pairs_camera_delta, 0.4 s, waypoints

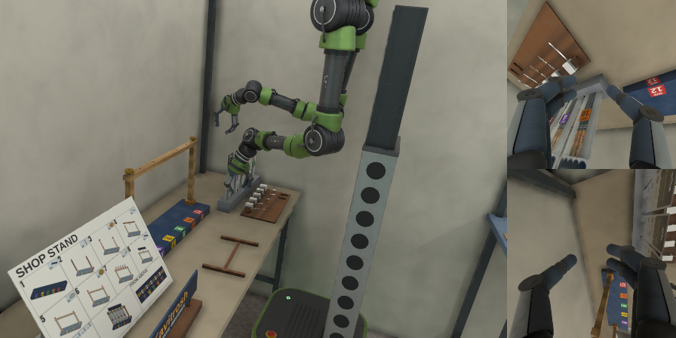R -139 -192 1765, -34 77 53, 84 51 -20, 43, tips 0 -30 145, 12 30 146, -12 29 147. L -62 81 1595, -3 79 61, -86 29 -41, 43, tips 0 31 146, 12 -30 146, -12 -29 146. Base. Camera 794, 10 -93 -36

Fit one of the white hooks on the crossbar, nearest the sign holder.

R: thumb thumb_x=+0 thumb_y=+0 thumb_z=+0 index index_x=+0 index_y=+0 index_z=+0 middle middle_x=+0 middle_y=+0 middle_z=+0 | L: position x=+32 y=+13 z=+46 rotation rx=-10.4 ry=+23.0 rz=+13.6 grip=+1 thumb thumb_x=+0 thumb_y=+0 thumb_z=+0 index index_x=+0 index_y=+0 index_z=+0 middle middle_x=+0 middle_y=+0 middle_z=+0 | base forward=+0 left=+0 turn_left=+0.0
